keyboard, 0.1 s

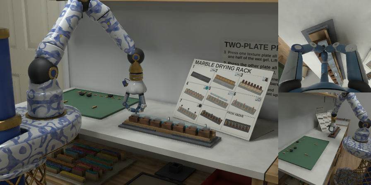R -16 532 1656, 0 100 -1, 99 0 12, 8, tips 0 -12 132, 10 6 132, -10 5 130. Base. Camera 597, 0 26 97, 100 1 0

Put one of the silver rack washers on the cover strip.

> a1 f4 x8
